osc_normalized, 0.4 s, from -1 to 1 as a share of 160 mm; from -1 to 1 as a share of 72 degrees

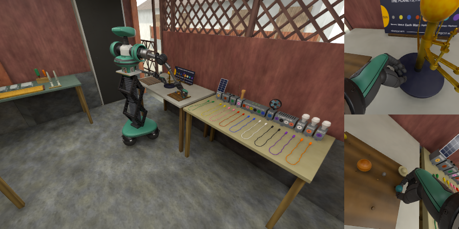R 239 -670 826, -1 1 -100, 92 -39 -1, 8, tips 15 31 125, 15 64 126, 7 44 68, -10 41 60, -22 41 54. L 454 -198 840, 13 -52 -85, -97 -26 0, 6, tips 15 -36 124, 24 -57 125, 6 -57 125, -10 -41 66, -22 -39 60. Base. Camera -1255 -1616 1659, 68 51 -53, 60 -80 -1

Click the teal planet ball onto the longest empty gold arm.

[0.228, 0.169, 0.269, -0.002, -0.001, 0.006, 1.00, 0.000, 0.000, 0.000, 0.000, 0.000, 0.000, 0.000, 0.000, 0.000, 0.000, 0.000, 0.000, 0.000, 0.000, 0.000, -0.005, -0.004, 0.004, 0.000, 0.000, 0.000, 0.69, 0.000, 0.000, 0.000, 0.000, 0.000, 0.000, 0.000, 0.000, 0.000, 0.000, 0.000, 0.000, 0.000, 0.000, 0.000, 0.000, 0.000, 0.000]
